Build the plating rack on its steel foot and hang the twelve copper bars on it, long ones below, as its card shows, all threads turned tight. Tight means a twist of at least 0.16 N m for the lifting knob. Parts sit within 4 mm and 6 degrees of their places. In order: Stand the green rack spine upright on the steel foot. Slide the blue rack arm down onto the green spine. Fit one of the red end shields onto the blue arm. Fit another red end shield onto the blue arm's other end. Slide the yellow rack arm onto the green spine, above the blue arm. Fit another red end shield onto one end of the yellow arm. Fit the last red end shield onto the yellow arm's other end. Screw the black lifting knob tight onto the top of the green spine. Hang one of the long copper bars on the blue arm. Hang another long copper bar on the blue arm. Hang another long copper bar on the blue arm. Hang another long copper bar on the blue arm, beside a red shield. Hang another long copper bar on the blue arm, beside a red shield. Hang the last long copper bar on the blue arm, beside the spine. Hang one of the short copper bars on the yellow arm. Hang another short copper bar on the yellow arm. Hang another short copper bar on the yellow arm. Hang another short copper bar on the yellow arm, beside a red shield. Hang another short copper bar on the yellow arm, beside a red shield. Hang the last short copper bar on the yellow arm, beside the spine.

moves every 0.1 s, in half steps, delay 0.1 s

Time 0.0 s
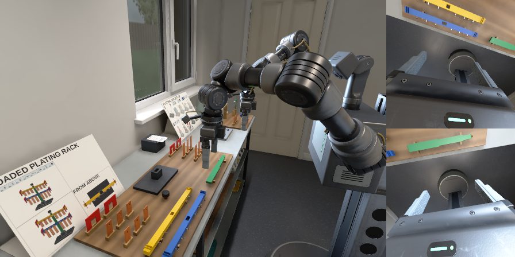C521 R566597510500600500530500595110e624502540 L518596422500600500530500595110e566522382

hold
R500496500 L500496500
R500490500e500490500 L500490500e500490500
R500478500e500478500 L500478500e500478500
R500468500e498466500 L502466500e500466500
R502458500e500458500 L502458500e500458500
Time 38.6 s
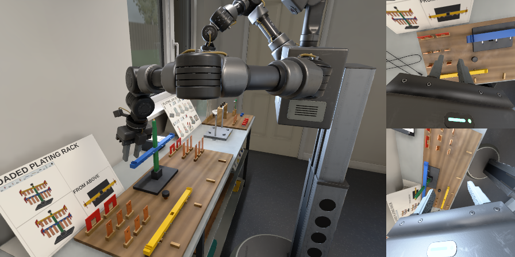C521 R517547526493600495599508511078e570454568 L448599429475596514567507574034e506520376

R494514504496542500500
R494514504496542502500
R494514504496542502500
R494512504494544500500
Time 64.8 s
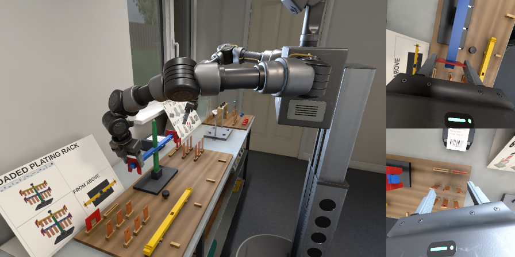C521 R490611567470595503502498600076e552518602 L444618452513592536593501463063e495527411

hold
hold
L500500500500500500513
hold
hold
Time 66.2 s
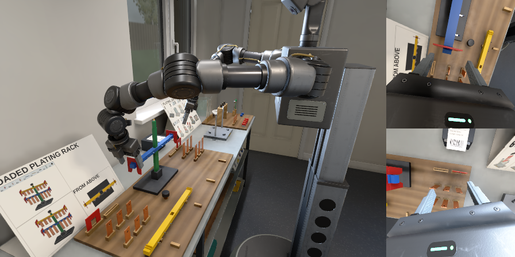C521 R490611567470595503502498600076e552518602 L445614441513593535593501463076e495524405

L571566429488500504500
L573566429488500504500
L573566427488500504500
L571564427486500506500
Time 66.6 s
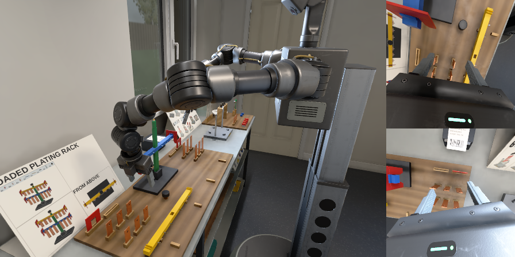C521 R490611567470595503502498600076e552518602 L458626427510596527593500463076e500527387

L567560427486500506500e535530430
L565556427486500504500e534528440
L555546434488500504500
L544536446490500504500
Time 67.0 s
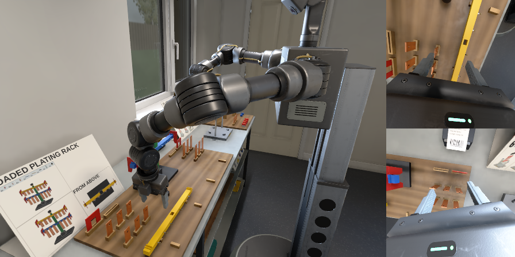C521 R490611567470595503502498600076e552518602 L471638413507598518593500463076e507532373

L532526460492500504500
L520516474494500502500
L510508486
hold
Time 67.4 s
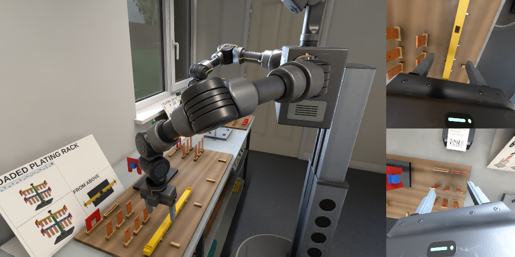C521 R490611567470595503502498600076e552518602 L477642406505599513593501463076e511534367

hold
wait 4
L502512502500500500466
L504528504
L504548506
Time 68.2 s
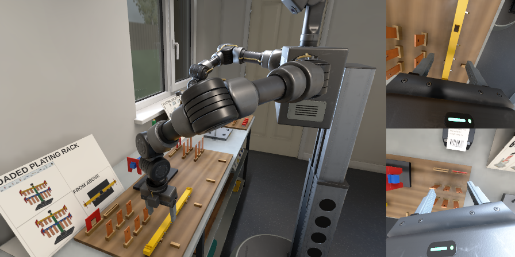C521 R490611567470595503502498600076e552518602 L477643406505599513593500463076e511534367

L502560508
L502560506
L502552506
L502538504498500502500
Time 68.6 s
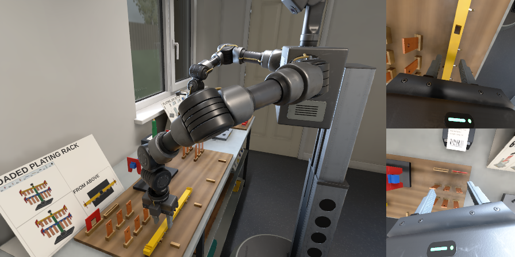C521 R490611567470595503502498600076e552518602 L478654407505599513593500463042e510541371

R502500500 L504526504
L502512502
hold
hold
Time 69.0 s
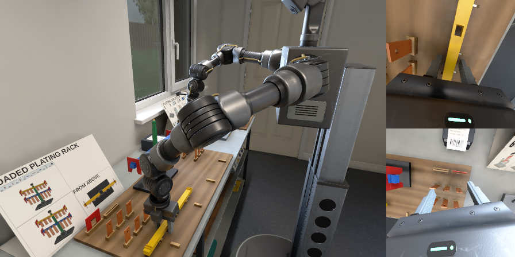C521 R490611567470595503502498600076e552518602 L478660408505599512593500463042e509545373

L500500500
hold
L500500500500500500460
L500500500500500500460
L500500500500500500460
hold
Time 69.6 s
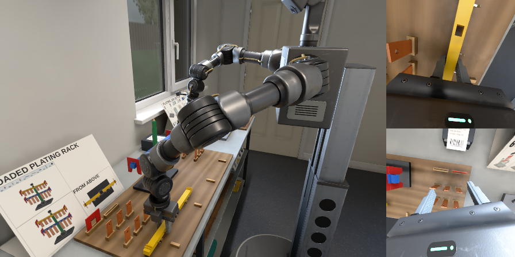C521 R490611567470595503502498600076e552518602 L478660408504599512593500463022e509545374

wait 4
L502480500
L500458502e500468488
L494426514504500500500e500446484
L492404528504500498500e500442486
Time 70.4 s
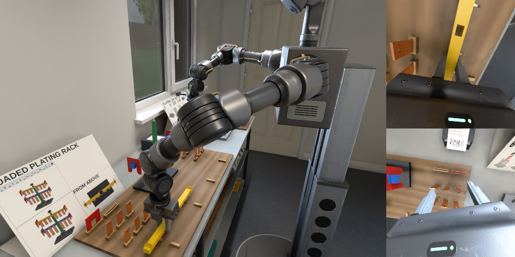C521 R490612567470595503502498600076e552518602 L478656408504599512593501463022e509543372

L484392548506500496500e494442498
L478394562506500496500e488448512
L473398572508500496500e482448524
L473398576508500496500
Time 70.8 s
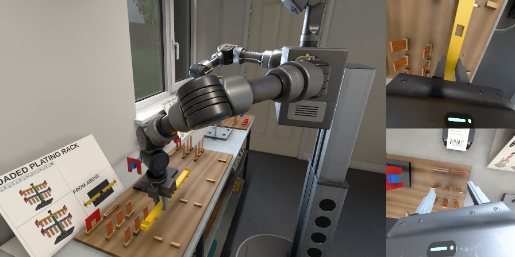C521 R490611567470595503502498600076e552518602 L475638415505599515593501463022e508532372

L475400574508500496500
L475396574508500496500
L477398572508500496500
L475398572508500498500
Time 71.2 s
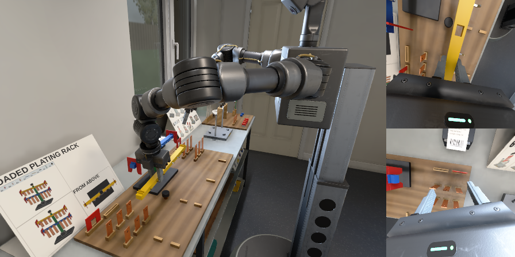C521 R490611567470595503502498600076e552518602 L470618430507598520593500463022e505522378

L473400574506500498500
L471404576506500498500e482448560
L467406578e483446570
L465412580504500498500e483450580
